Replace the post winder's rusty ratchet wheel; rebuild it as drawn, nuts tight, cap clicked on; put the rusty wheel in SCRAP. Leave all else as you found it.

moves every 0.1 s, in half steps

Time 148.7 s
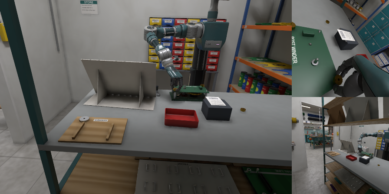C523 R552592505500600501563501422023t514527624i524565626m506566625r490540566l478539560e511516595

R504498502498512500500t503524492i498488496m499490496r500501498l501501498
R504498502t505537483i497481492m499484492r500500497
Rt505535484i497482493r500500497l501500497
R504496502500492500500t505533486i497481494m500487495r500500497l500500497
R504498502500466500500t505531487i497482494m500488495r500500497
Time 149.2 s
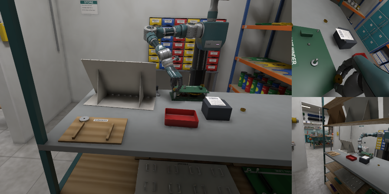C523 R552592505500600500564500424018t514531623i523564625m506563624r490540562l479540556e511515596

R504498502500440502500t504527489i498484495m500490496r500500497l500500498
R504498502500426500500t503521493i499488496m500493497r500500497l501501498
R504498502502410500500t502514496i499492498m500497499l501501498
R506498502502394500500t502510498i499494499m500499500r500501497l500501498
R506500502502386502500t502507499i499495499m501500500l500500498
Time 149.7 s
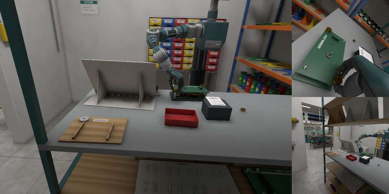C523 R552592505500600500600500492020t515529624i524564626m506563624r490541558l479541553e516520583

R504500504502384502500t501506499i499496499l500501498
R504500504502384502500t501506499m500501501r500502499
R504500504502384502500t500505499r500502500e568504411
R504500504502384502500t500506498i500497499m500501500l500500501
R502498502502382502500m500500499r499500501
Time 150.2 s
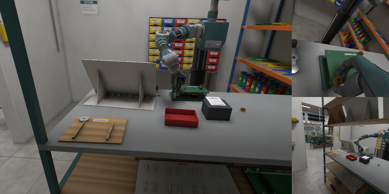C523 R552592505501600499558500582022t516527624i524564625m506564625r490543557l478542552e531522562

R502500502502382504500t499507498m500499499
R502500502502384504500t499511497i499494498m500497499
R502498502500384504500t499518495i499490497m500494498
R502498502500384502500t500524492i498486496m500491497
R502498502500382502500r500501499l500500499
